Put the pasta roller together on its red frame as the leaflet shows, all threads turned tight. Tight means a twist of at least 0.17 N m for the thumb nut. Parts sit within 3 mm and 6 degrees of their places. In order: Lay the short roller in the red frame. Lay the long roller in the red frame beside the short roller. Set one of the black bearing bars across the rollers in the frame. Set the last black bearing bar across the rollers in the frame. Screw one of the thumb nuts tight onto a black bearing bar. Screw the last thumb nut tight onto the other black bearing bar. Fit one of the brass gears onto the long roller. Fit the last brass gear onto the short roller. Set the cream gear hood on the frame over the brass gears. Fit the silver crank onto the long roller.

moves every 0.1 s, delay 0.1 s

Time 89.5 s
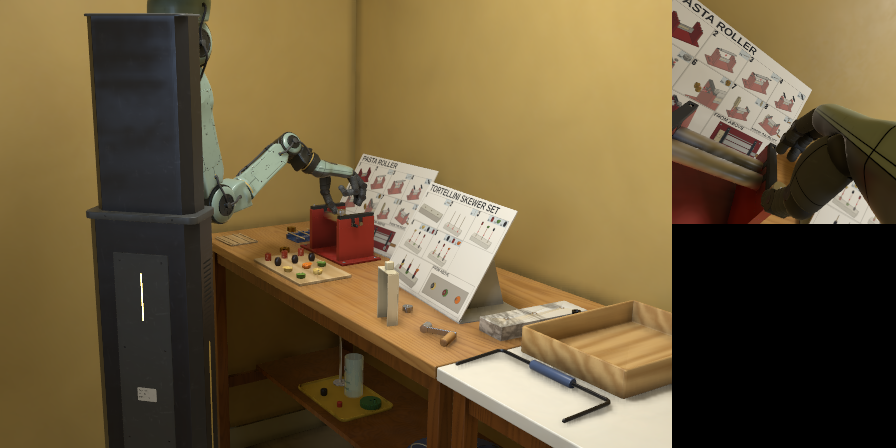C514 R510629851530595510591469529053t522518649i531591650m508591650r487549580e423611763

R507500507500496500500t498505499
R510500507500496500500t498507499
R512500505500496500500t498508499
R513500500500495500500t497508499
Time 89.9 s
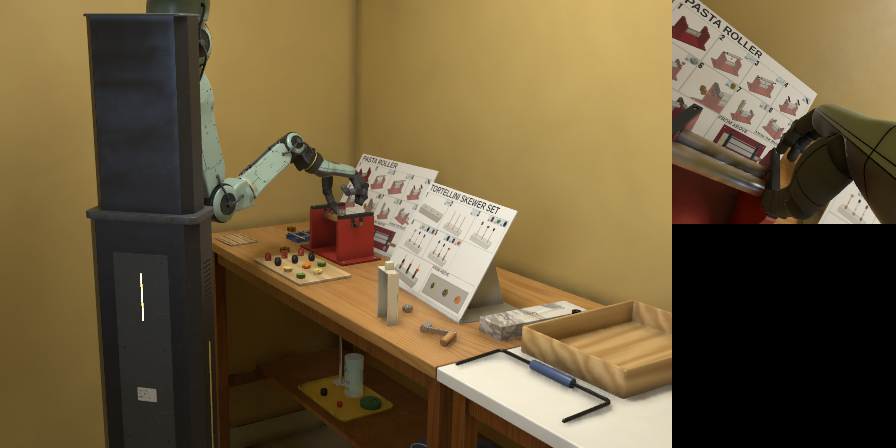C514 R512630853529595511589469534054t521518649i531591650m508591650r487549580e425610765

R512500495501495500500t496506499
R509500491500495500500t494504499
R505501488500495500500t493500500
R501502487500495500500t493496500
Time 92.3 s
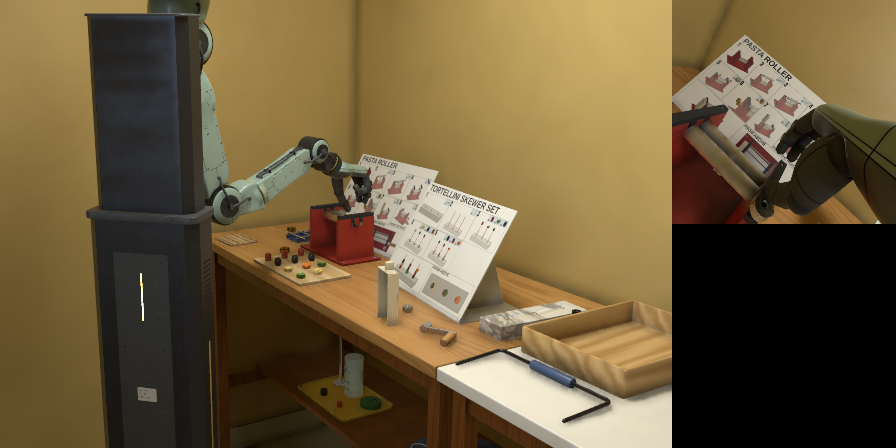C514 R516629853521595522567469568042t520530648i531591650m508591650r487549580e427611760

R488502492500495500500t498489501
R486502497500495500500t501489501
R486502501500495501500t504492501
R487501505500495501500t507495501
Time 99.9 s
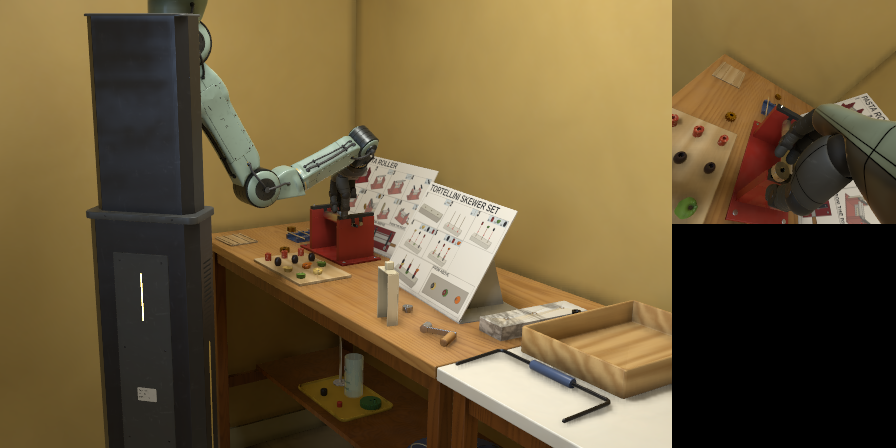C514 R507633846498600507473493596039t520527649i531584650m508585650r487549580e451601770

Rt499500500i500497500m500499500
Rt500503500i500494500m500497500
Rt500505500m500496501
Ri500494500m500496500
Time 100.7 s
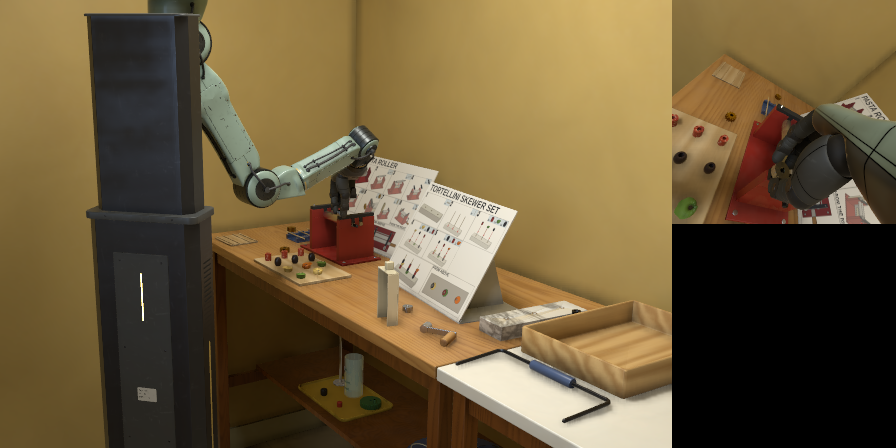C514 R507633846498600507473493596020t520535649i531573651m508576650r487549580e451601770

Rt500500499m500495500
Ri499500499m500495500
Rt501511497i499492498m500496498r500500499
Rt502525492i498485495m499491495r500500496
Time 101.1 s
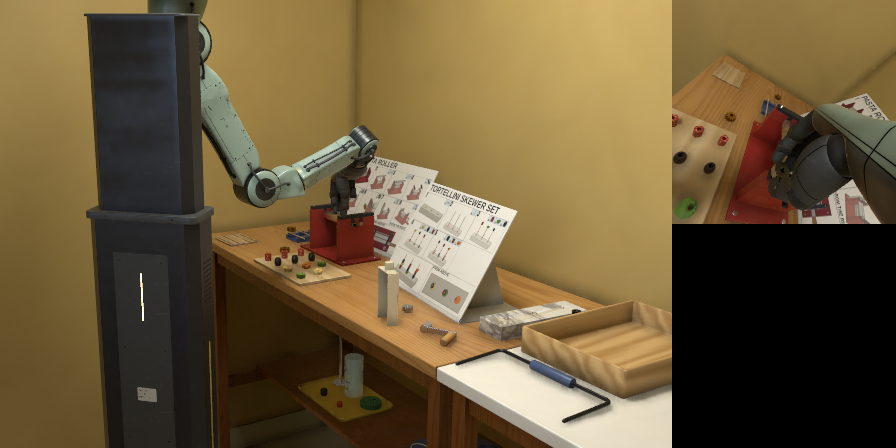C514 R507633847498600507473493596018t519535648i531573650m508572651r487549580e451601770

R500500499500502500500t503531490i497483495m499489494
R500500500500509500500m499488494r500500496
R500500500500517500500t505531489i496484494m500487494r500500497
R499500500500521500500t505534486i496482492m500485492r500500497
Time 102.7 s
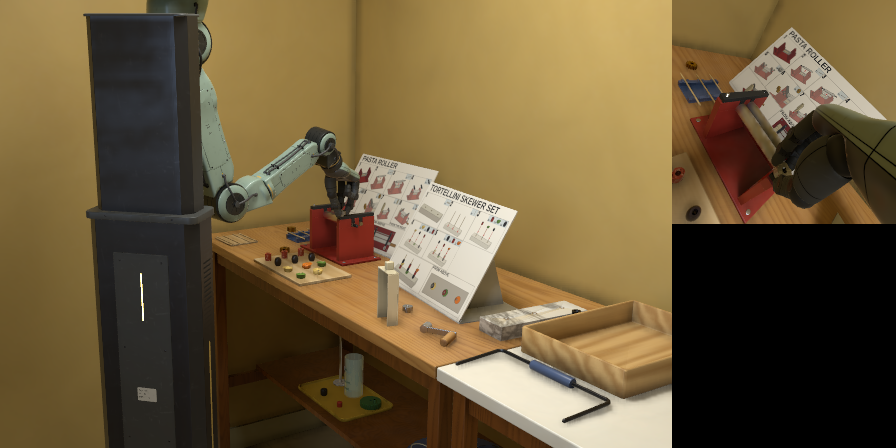C514 R506633847503600506553493584013t515539648i531568650m507574650r487551567e432609763

R503500499500508500500
R504500498500515500500
R504500497500518499500
R504499497500519499500t503535484i497482492m499479489
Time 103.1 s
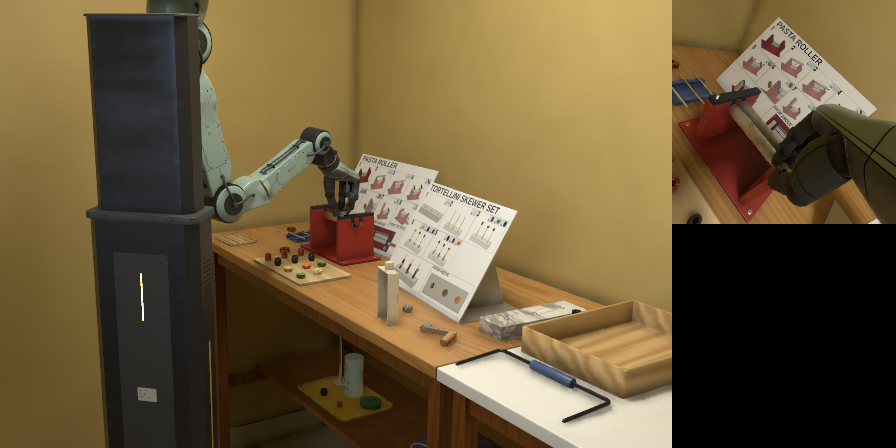C514 R506633847504600506565493575010t524541648i530568650m507574650r487551567e430610762

R504499496499519500500
R504499496499518500500
R504499496500511499500t503535484i496485493m501478489
hold
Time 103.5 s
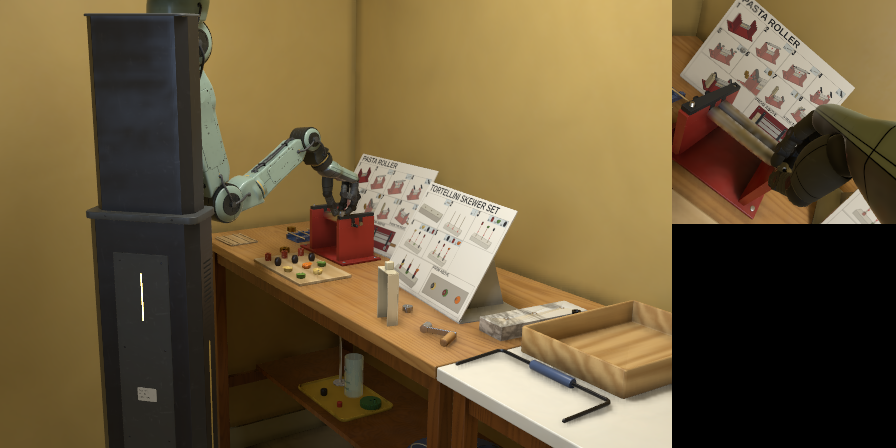C514 R506633847505600505581493558010t523541648i532566649m506574650r487551567e428610763

R504499496499502500500
hold
Rt502535484
R504499495500502500500
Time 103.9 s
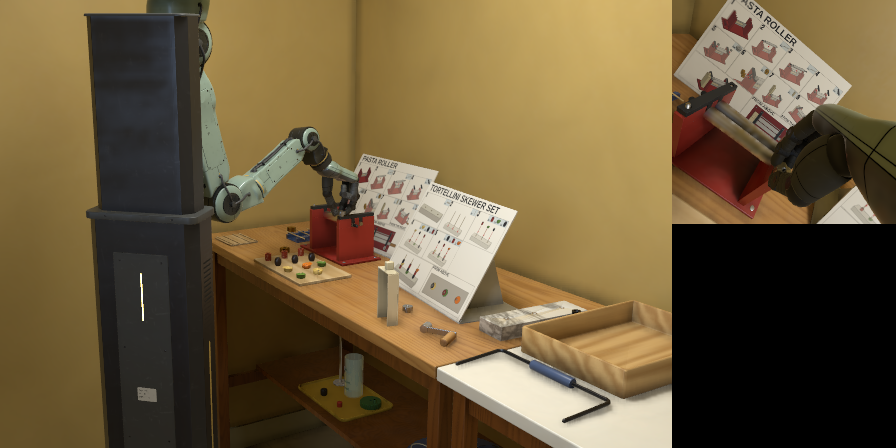C514 R506633847506600504583493555011t523541648i532567649m510575650r487551567e428610764

R504500494500506500500
R505500494499512500500
R504500494499514500500
R504500493499514500500i496485494m496476488
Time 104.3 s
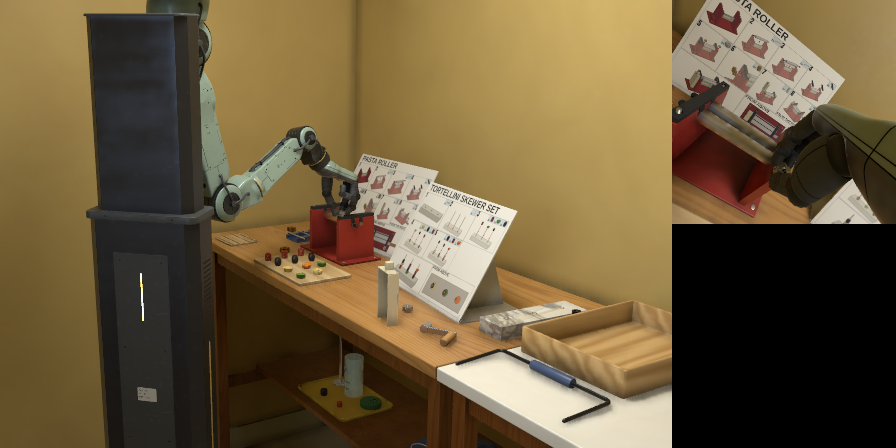C514 R506633847506600504587493548012t521540648i532567649m511575650r487551567e427610764

R504500493499509500500
hold
hold
Rt503528489i497489495m495480490
Rt501510498i499496499m498493498
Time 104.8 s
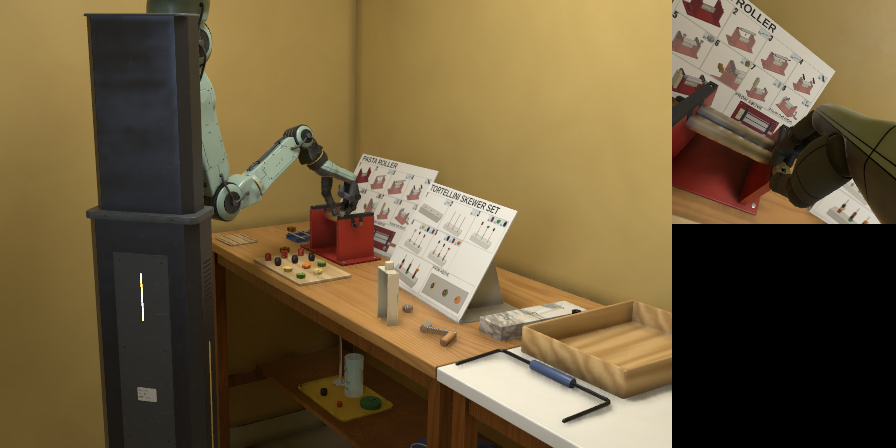C514 R506633847506600504592493537013t520540648i532567649m513576650r487551567e427610766

Rt500499500i500501500m501500500
Rm501501500
Rt499500499i499500499
Rt499500499i499499499m500502500
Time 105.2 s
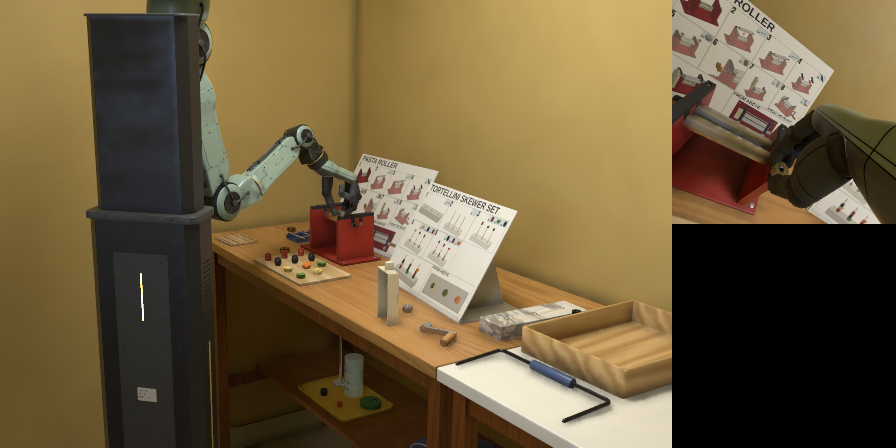C514 R507633846507600503593493537018t521537649i533571650m513576651r487551567e427610766

Rt499499499i498500499m501503500
Rt499495500i498506499m499506500r500499503
Rt499491500i499511499m498508499r500497507
Rt499491501i499514499m497507500r500497508
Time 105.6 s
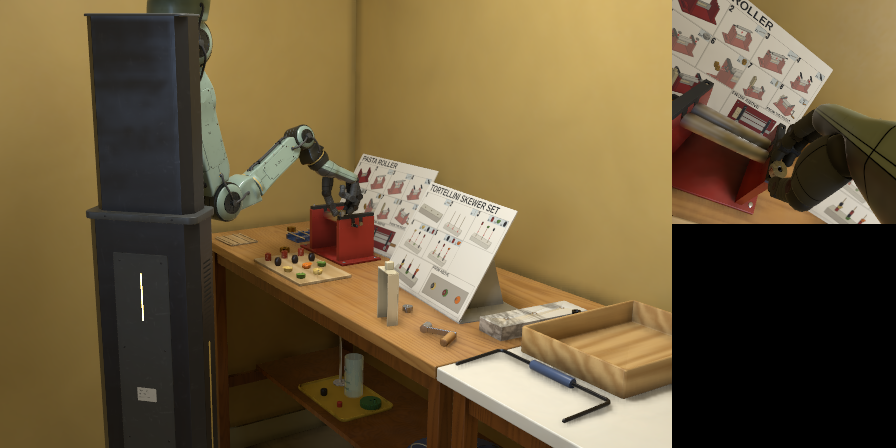C514 R507633846507600503593493536023t520535648i532574650m513580650r487551568e427610766

Rt499495501i498509500m497503500r500498508
Ri499503501m498500500r500500505
R500499501i499498501r500500504
R500494500t500501500
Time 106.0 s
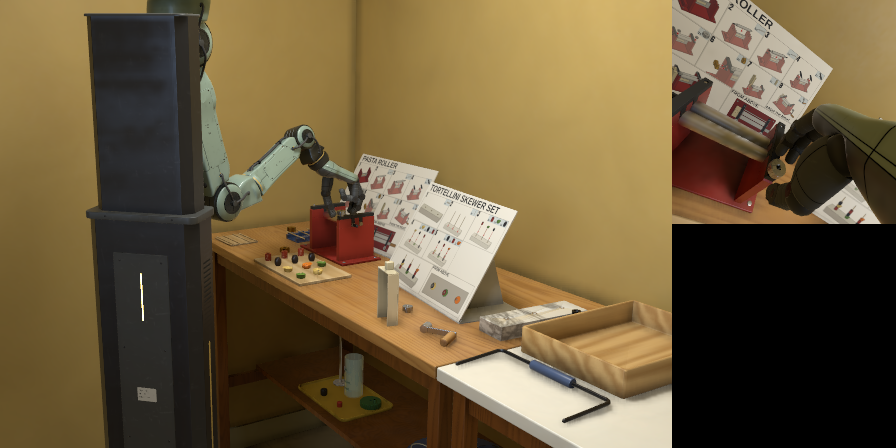C514 R507633845507600503593493537040t519527649i531587649m509586650r487548578e427610765

R500489499i500499500
R500484500
R500481500
R500483500
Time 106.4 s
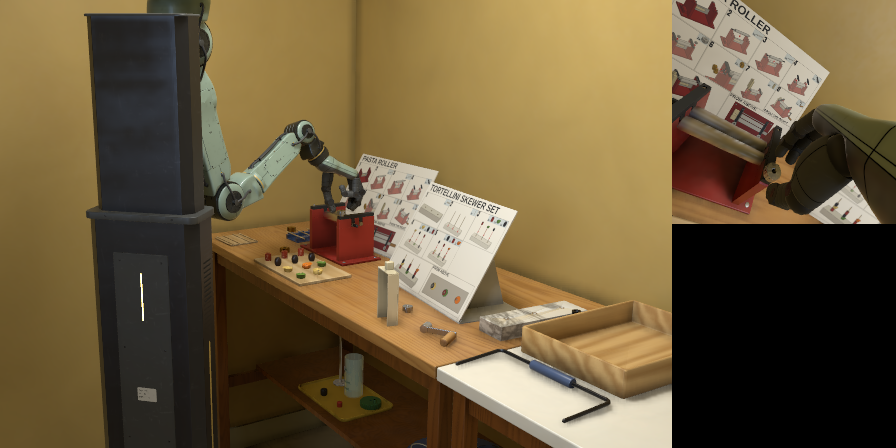C514 R507629845507600503593493537038t519527649i531585650m509585650r487548580e428609767

R500489500
R500494500
hold
hold
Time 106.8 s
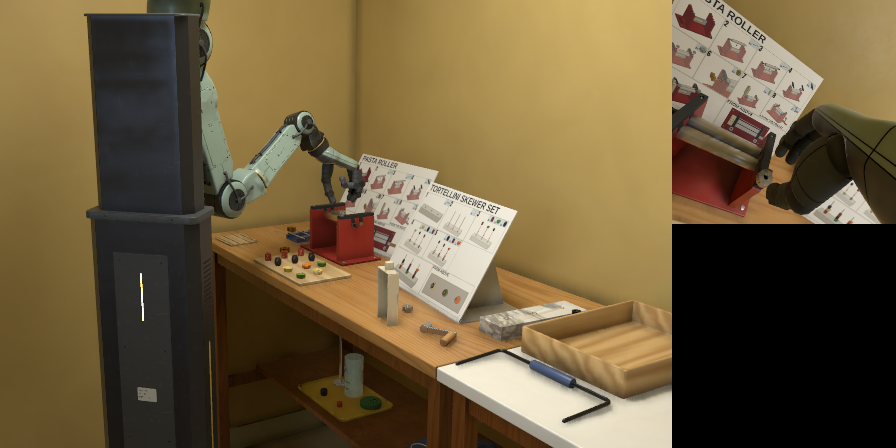C514 R507623845507600503593493537038t519528649i531585650m509585650r487548580e430608769

hold
R503500493500498500500t500501500i500499500m499499500
R507501483500496500500
R511502469500493501500
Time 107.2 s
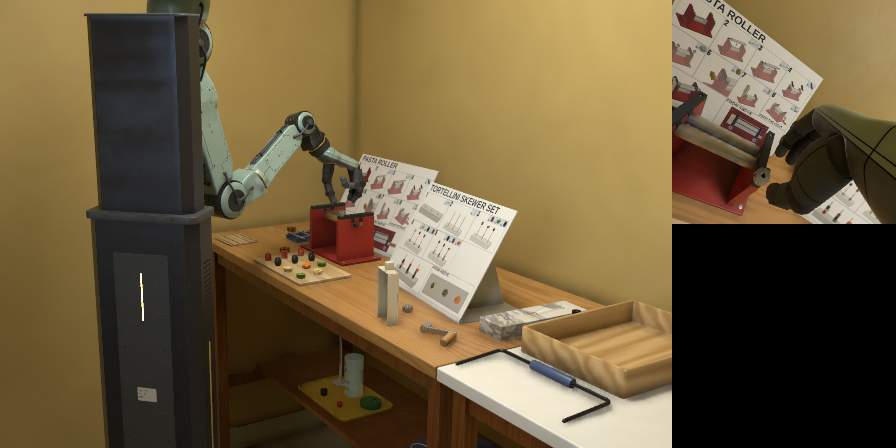C514 R508623843506600503592493539038t519528649i531584650m508585650r487548580e430609768

R516503458499490501500
R518504452499488501500
R519504451499488501500
R519505452499488501500
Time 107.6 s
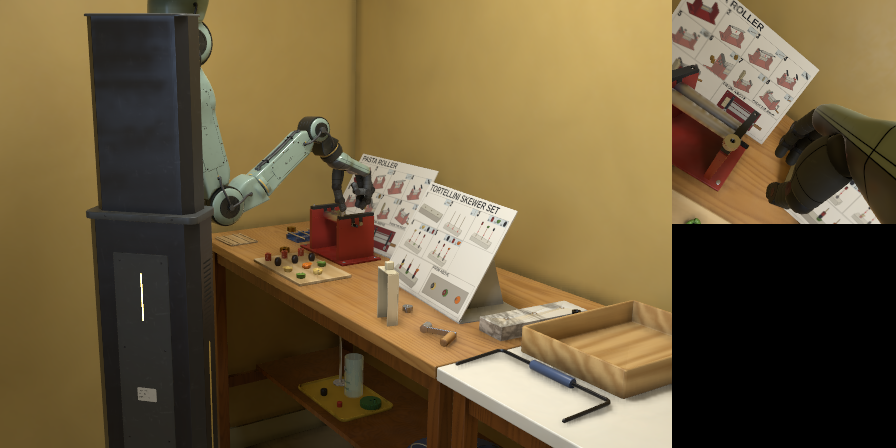C514 R515625824504600503585495553037t519528649i531584650m508584650r487548580e429611759

R519507452499488501500
R521509452499487501500
R522511453498487501500
R523513455498486501500
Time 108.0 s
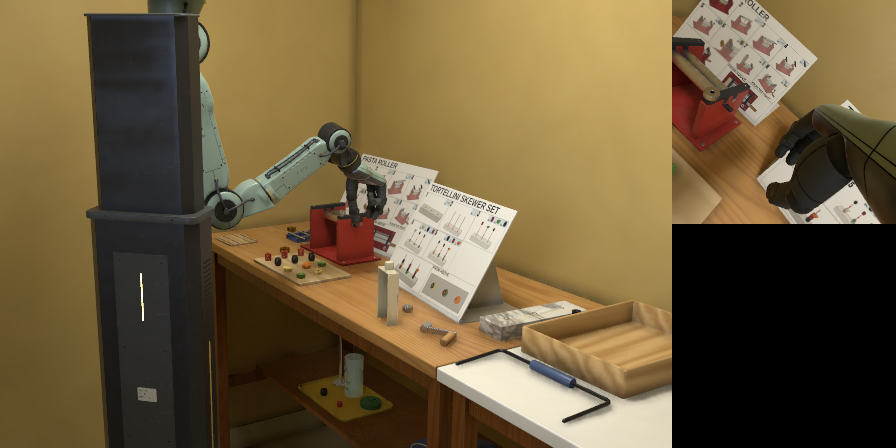C514 R522628805503600503574496567037t519528649i531584650m508584650r487548580e430611752

R523516456498486501500
R524518456498486501500
R523519457498485502500
R521519456499485501500
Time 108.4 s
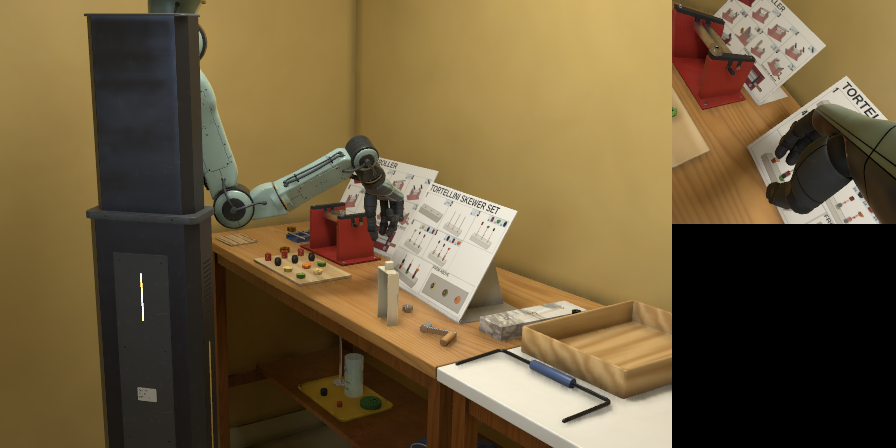C514 R532635785500600501558499581037t519528649i531584650m508584650r487548580e439609748

R520518455499486500500
R517516453499487500500
R515514452499487500500
R513512451499488500500
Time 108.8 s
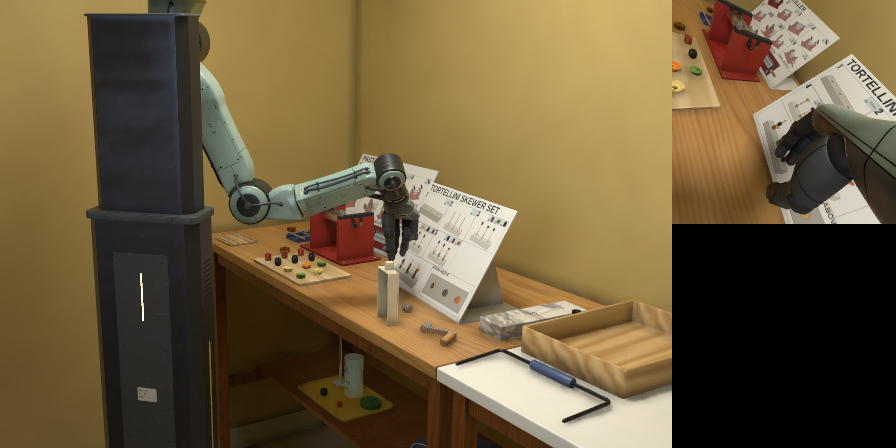C514 R541644762499600500536500593037t519528649i531584650m508584650r487548580e451605741

R511510451500488500500
R509511455500489499500
R508513461499491499500
R505515477499495500500
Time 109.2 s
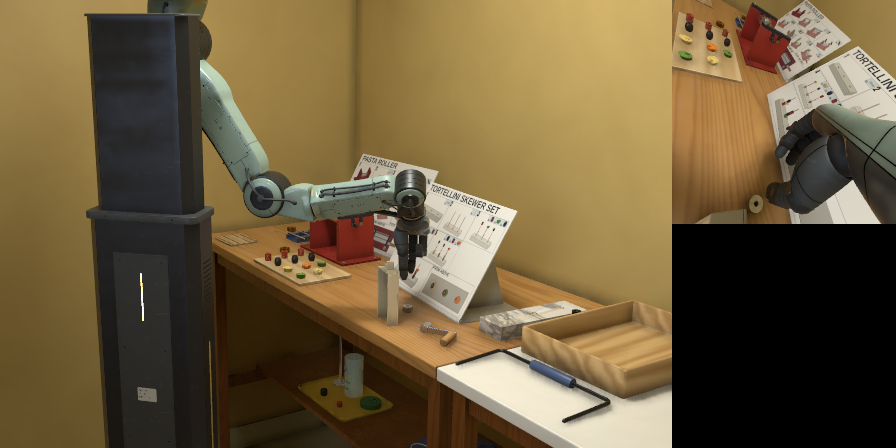C514 R546649741500600501519499598037t519528649i531584650m508584650r487548580e462599732

R502515492
R500510499
R500503500499500499500
hold
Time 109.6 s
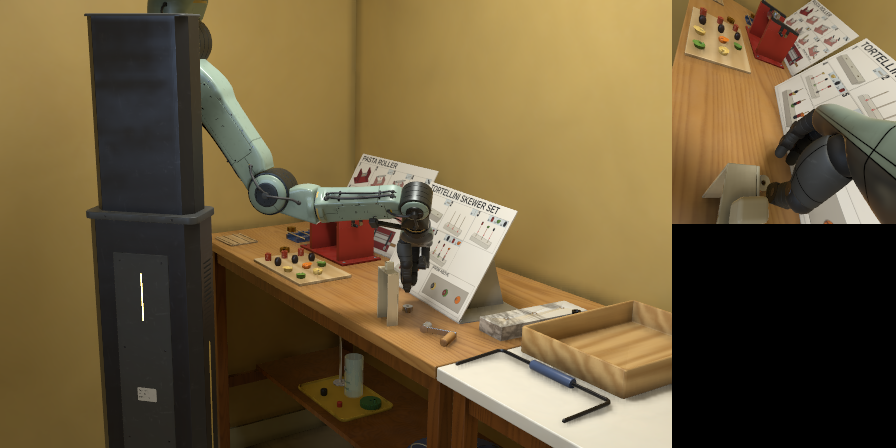C514 R547654736499600500516500599037t519528649i531584650m508584650r487548580e465596729

hold
R500506500
R500513499
R499520499
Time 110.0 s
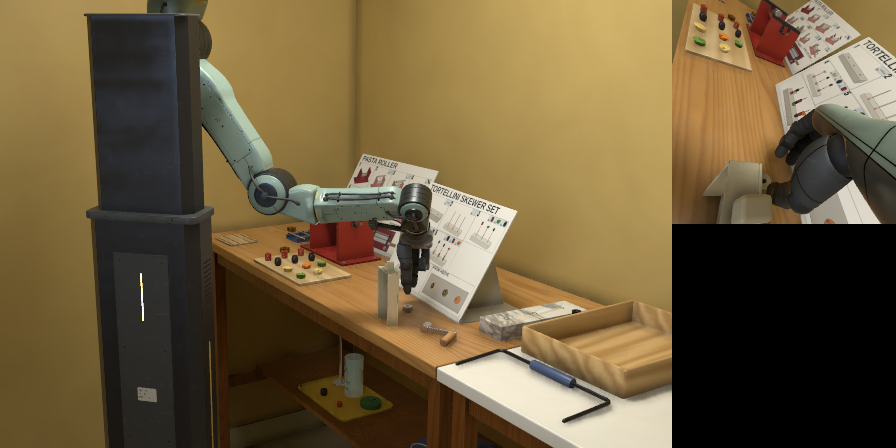C514 R547656736500600500516500599037t519528649i531584650m508584650r487548580e465597729

R499523499
R499521499
R500517499
R500513500
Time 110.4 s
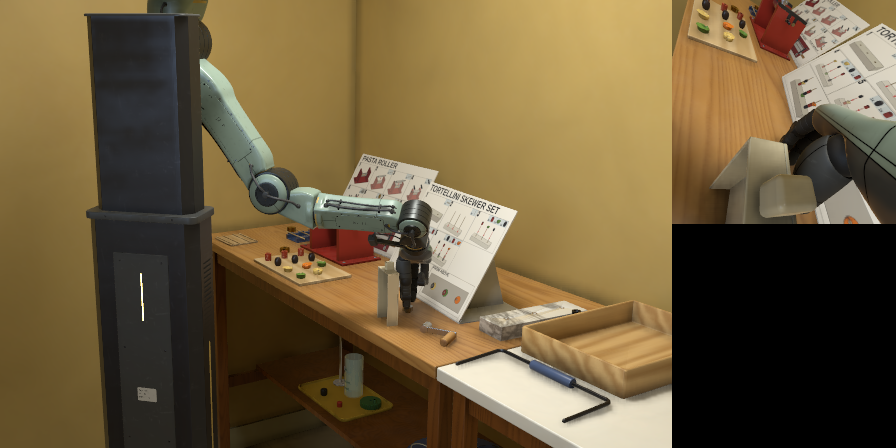C514 R547666736500600500516500599037t519528649i531584650m508584650r487548580e465596729

R500510500
R500505500
hold
hold
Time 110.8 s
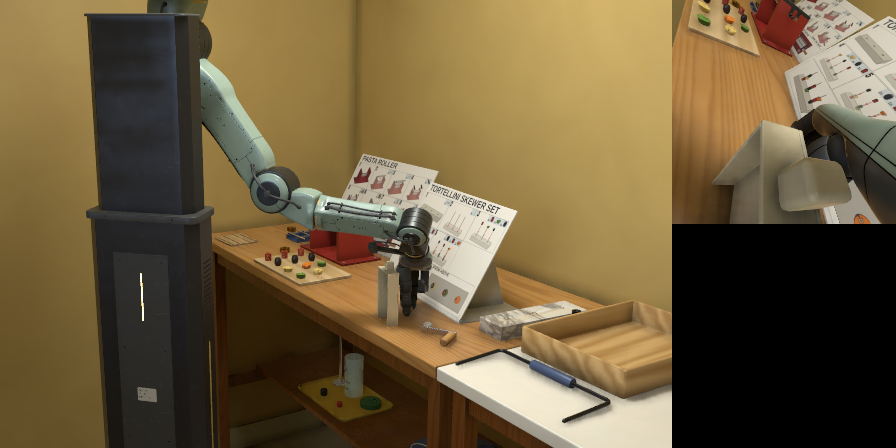C514 R547669736500600500516500599037t519528649i531584650m508584650r487548580e466595728

R500492500500499500500
R500483500
R500475501
R499471501
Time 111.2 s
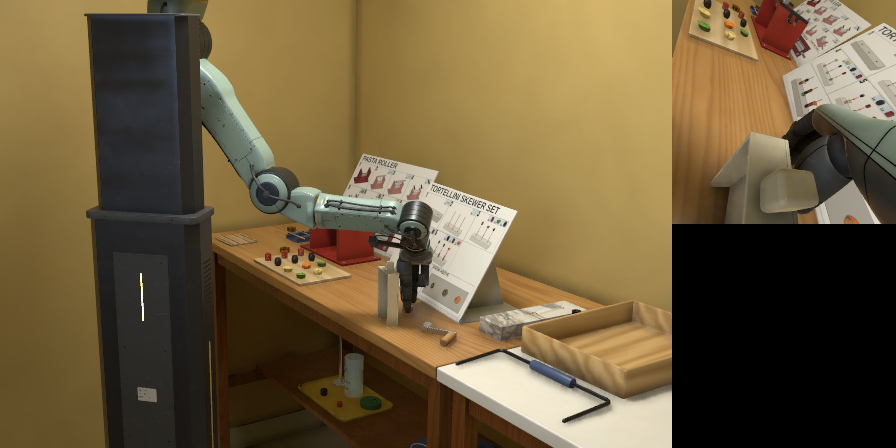C514 R547664736500600500515500599037t519528649i531584650m508584650r487548580e466596728

R499475500
R500483500
R500491500
hold
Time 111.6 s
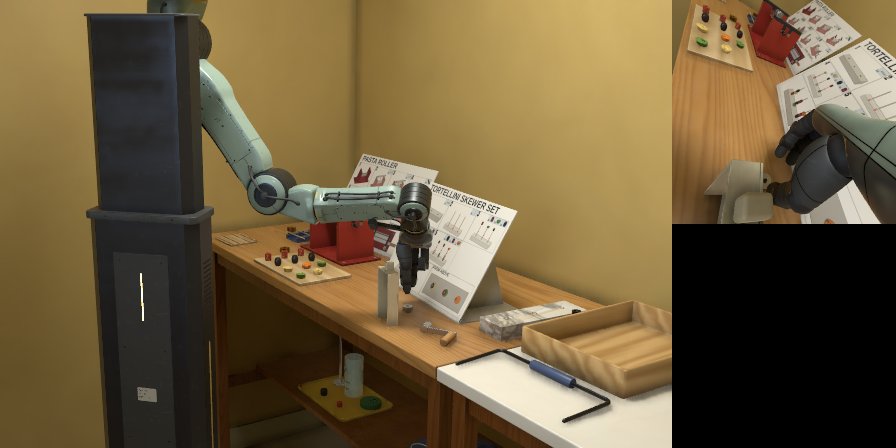C514 R547654736500600500515500599037t519528649i531584650m508584650r487548580e465597729

hold
R501493500
R501488499
R500498499
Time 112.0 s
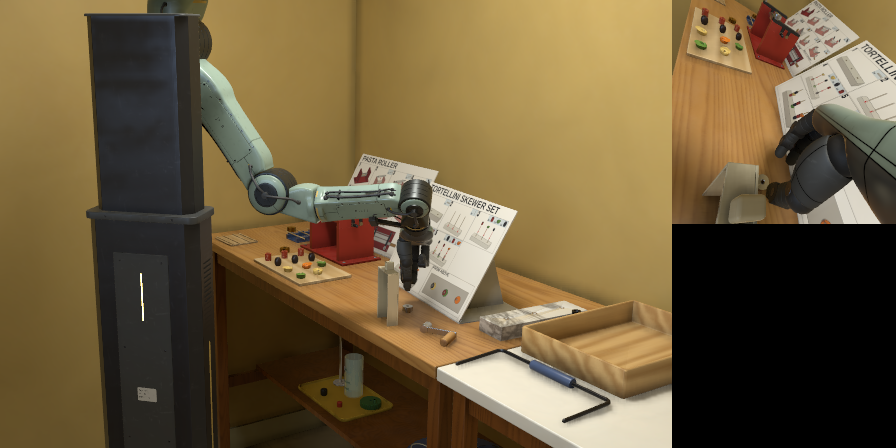C514 R547652736500600500515500599037t519528649i531584650m508584650r487548580e465596729

R500510500
R500509501
hold
hold
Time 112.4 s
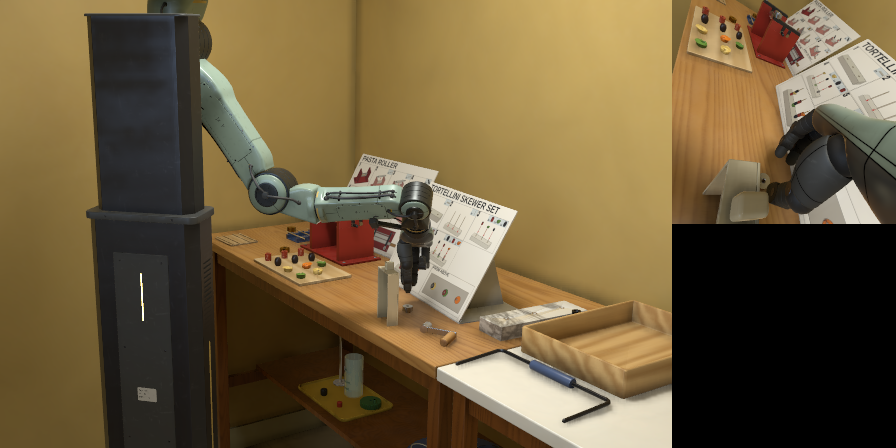C514 R547654736500600500515500599037t519528649i531584650m508584650r487548580e465596729

hold
R499507499
R500514499500501500500
R500520500
R499523500
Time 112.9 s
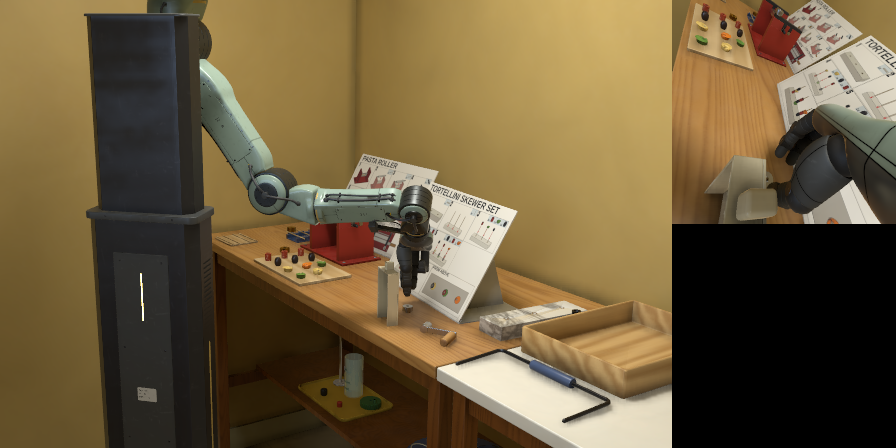C514 R547657736500600500516500599037t519528649i531584650m508584650r487548580e465596729

R499521500
R500517500
R500513500
R499510500
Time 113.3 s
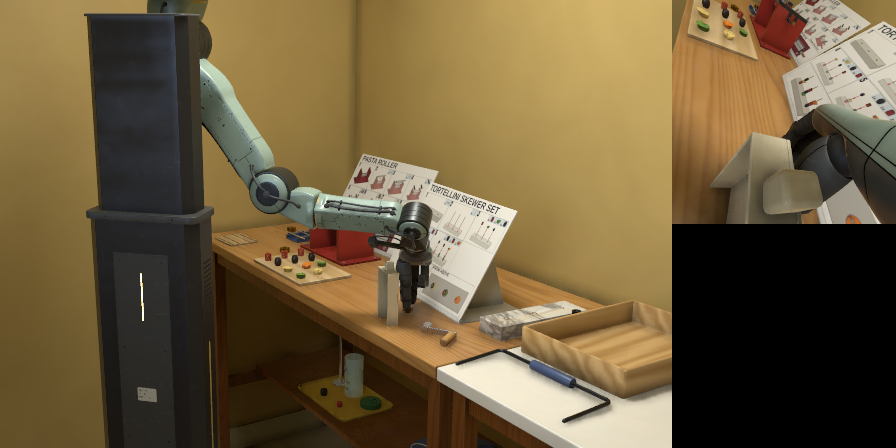C514 R547667736500600500516500599037t519528649i531584650m508584650r487548580e466596728

hold
hold
hold
R500493500
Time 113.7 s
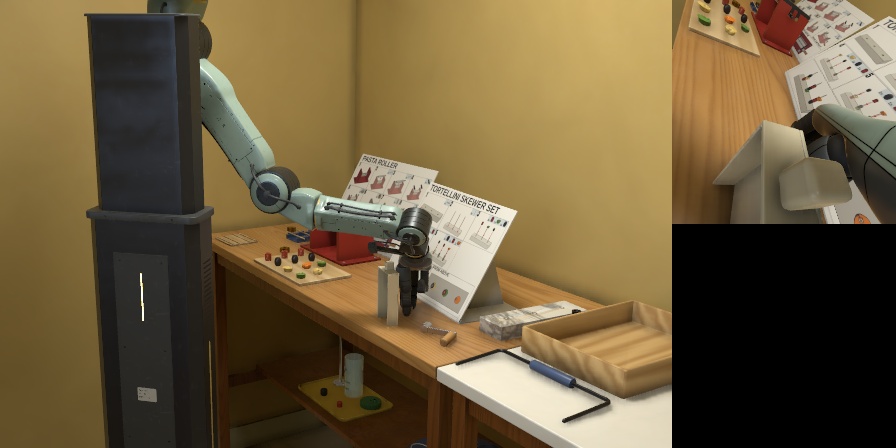C514 R547669736500600500516500599037t519528649i531584650m508584650r487548580e466595728

R500484501
R500475501
R500470500
R500474500
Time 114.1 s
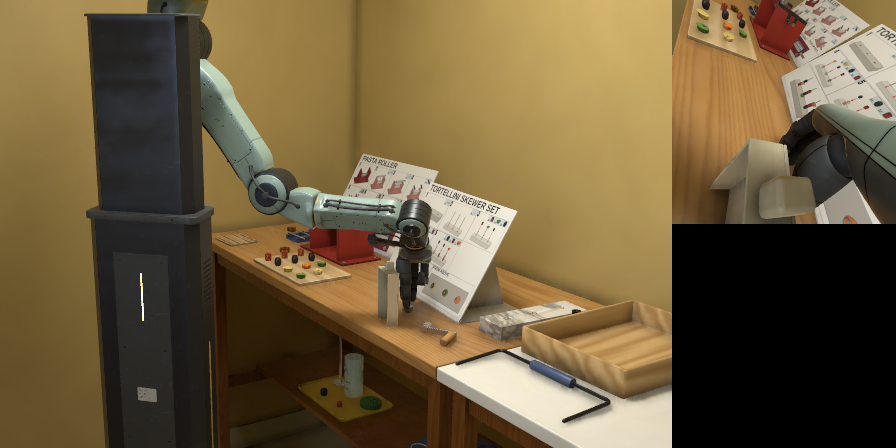C514 R547663736500600500516500599037t519528649i531584650m508584650r487548580e465596729

R500483500
R501492500
hold
hold
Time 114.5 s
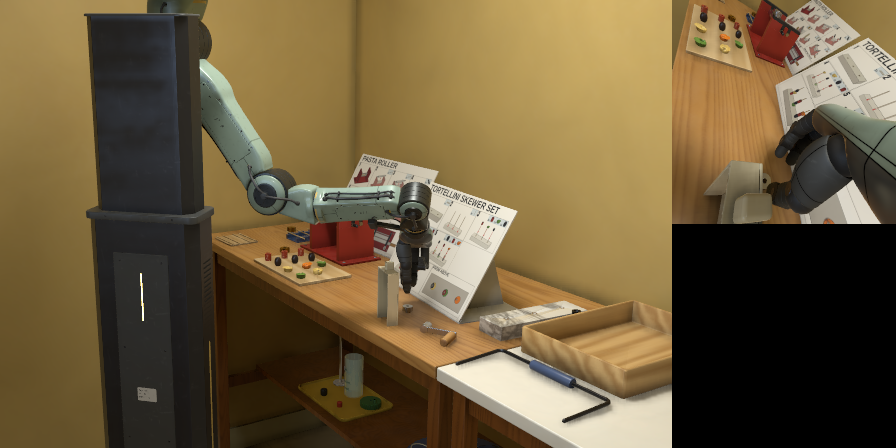C514 R547654736500600500516500599037t519528649i531584650m508584650r487548580e464597729

hold
R499492500
R499486500500499500500
R499497500
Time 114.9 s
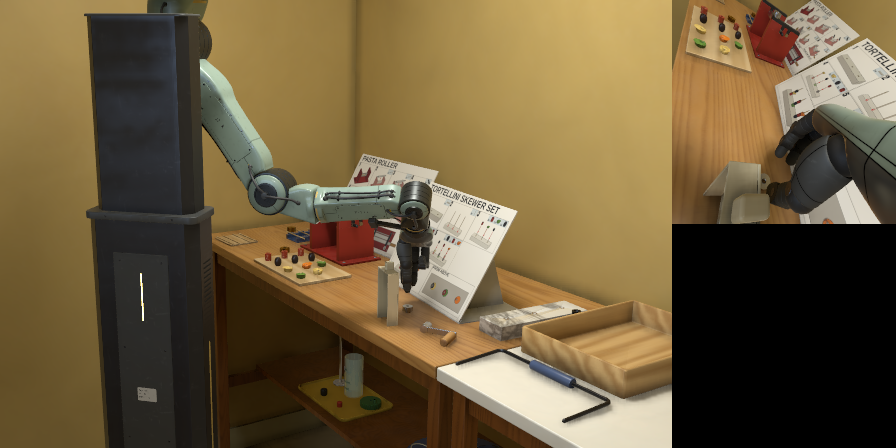C514 R547653736500600500516500599037t519528649i531584650m508584650r487548580e464597729

R500509500
R500509500
R500503500
hold
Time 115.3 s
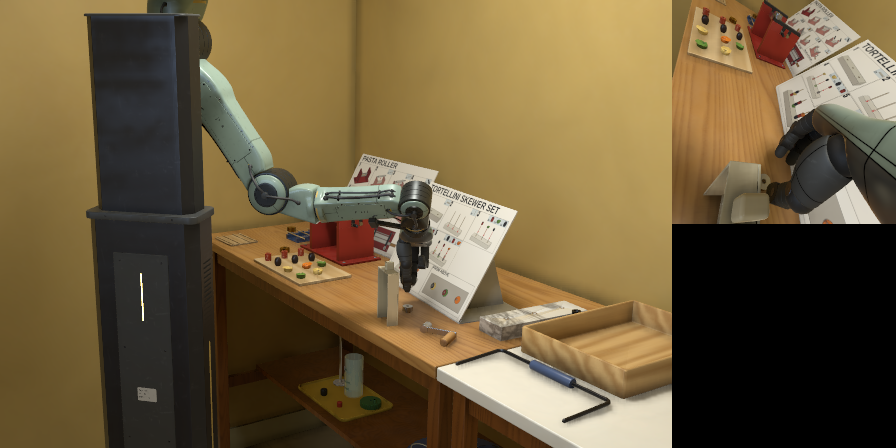C514 R547654736500600500515500599037t519528649i531584650m508584650r487548580e465596729

hold
R500506500
R500514500
R500521500499501499500
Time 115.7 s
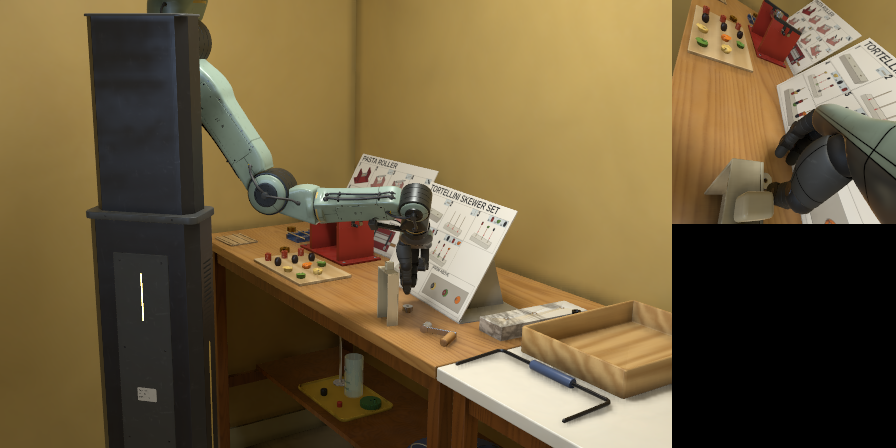C514 R546656736500600500515500599037t519528649i531584650m508584650r487548580e465596729

R500524500
R500521500500500500500
R500516500
R500513500
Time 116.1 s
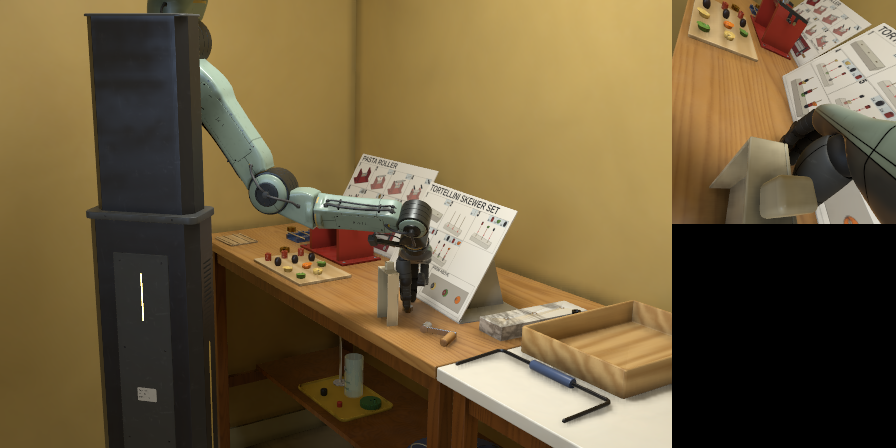C514 R547666736500600499516500599037t519528649i531584650m508584650r487548580e465596729

R499510500
R500505500
hold
hold
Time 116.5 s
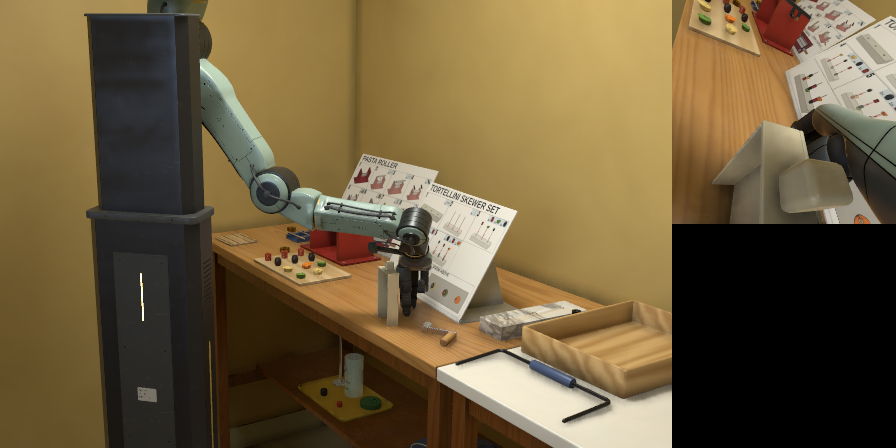C514 R547669736500600499516501599037t519528649i531584650m508584650r487548580e466596728

R499492500
R499483500
R500475500
R500470500
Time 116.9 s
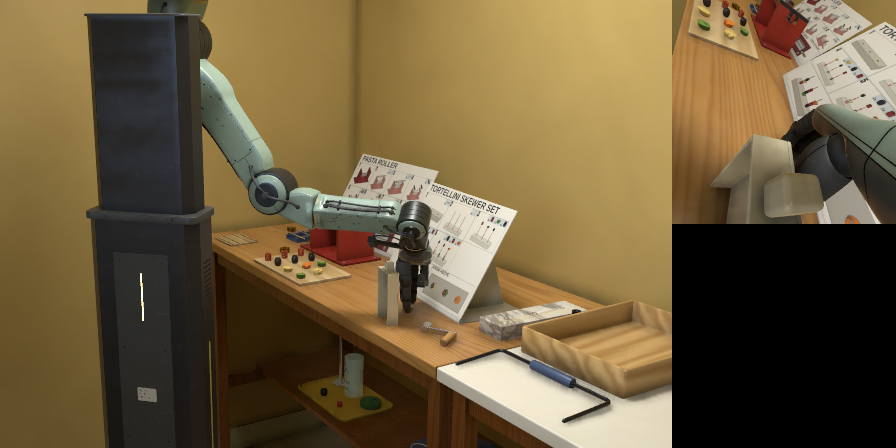C514 R547666736500600499516501599037t519528649i531584650m508584650r487548580e465596729

R500474500
R500483500
R500492500
hold
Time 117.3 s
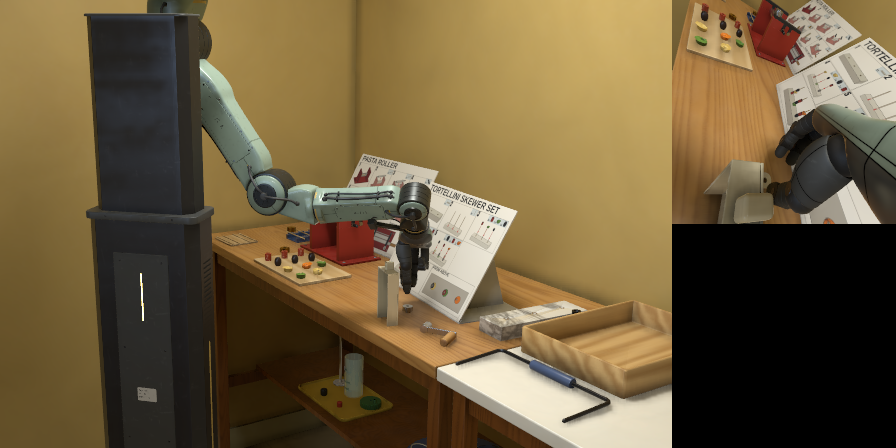C514 R547654736501600499516501599037t519528649i531584650m508584650r487548580e464597729

hold
R500492500501500500500
R500487500
R500497500
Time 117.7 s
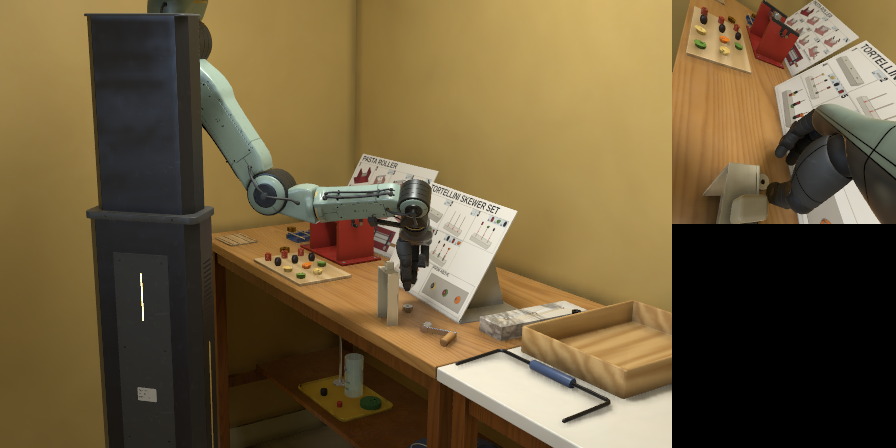C514 R547652736501600500516500599037t519528649i531584650m508584650r487548580e464597729

R500510501500500501500
R500509501
hold
hold
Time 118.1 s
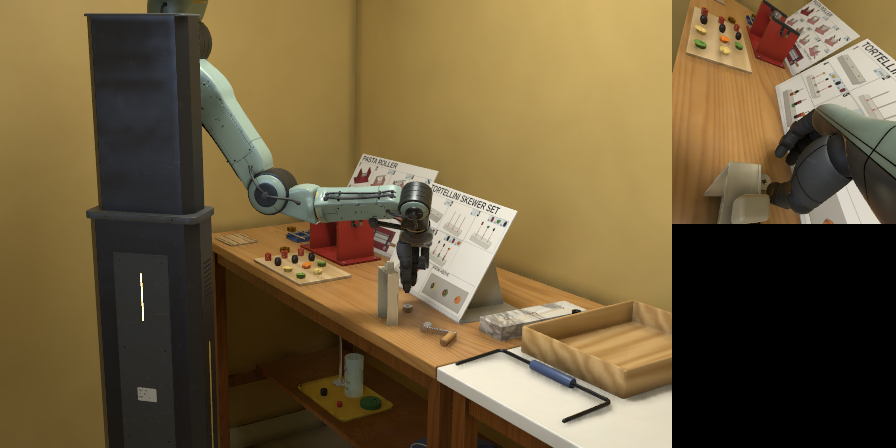C514 R547654736499600500516500599037t519528649i531584650m508584650r487548580e465596729

hold
R500507499
R500514499
R500520500
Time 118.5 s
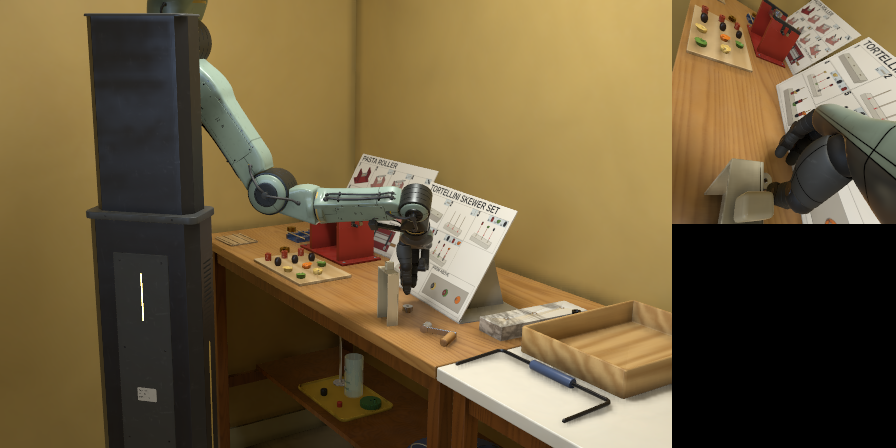C514 R547656736499600500516500599037t519528649i531584650m508584650r487548580e465596729

R500524500500500499500
R500522500
R500517499
R500512499
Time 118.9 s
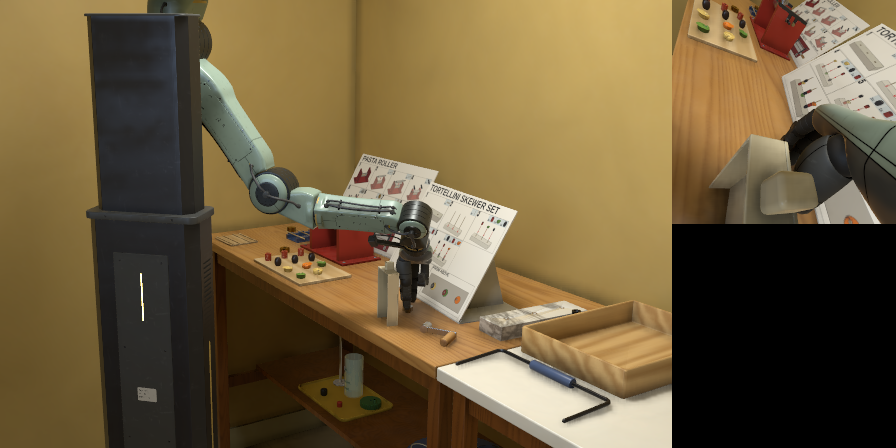C514 R547666736500600500516500599037t519528649i531584650m508584650r487548580e466596728

R499509500
R499505500
hold
R500500500
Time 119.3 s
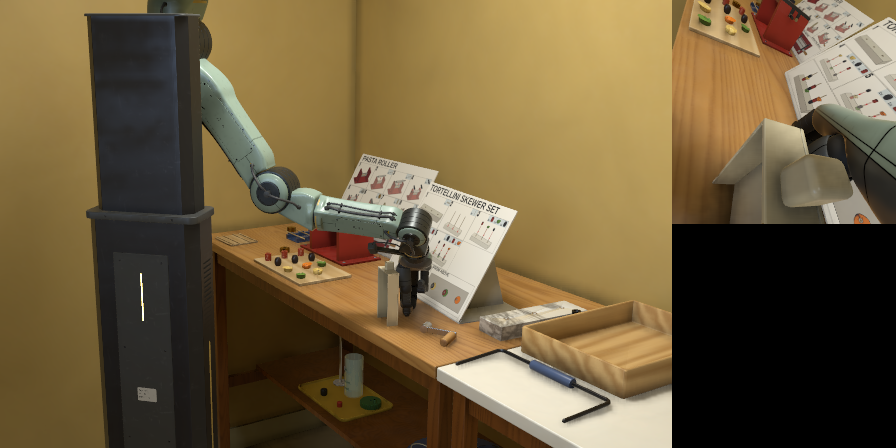C514 R547669735500600500516500599037t519528649i531584650m508584650r487548580e466595728

hold
R500499501
R500492501
R500484500
R500475500
R500471501
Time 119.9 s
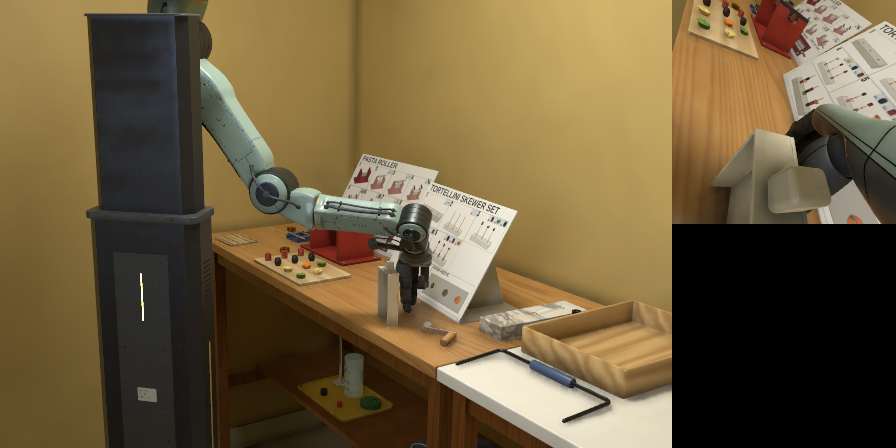C514 R547666736500600500516500599037t519528649i531584650m508584650r487548580e465596728

R500475501
R500483500500499501500
R500491500
hold
